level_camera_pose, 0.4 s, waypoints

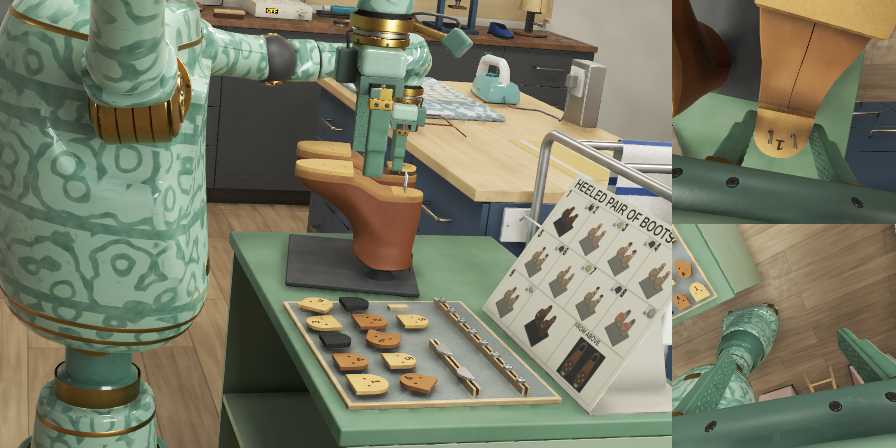R 63 270 1214, 0 100 0, 8 0 -100, 110. L 171 494 2173, -1 100 0, -2 0 100, 57. Base. Camera 702, 3 28 96, 99 -10 0
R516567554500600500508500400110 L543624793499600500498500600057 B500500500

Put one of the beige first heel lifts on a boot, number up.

L543626793499600500498500600047
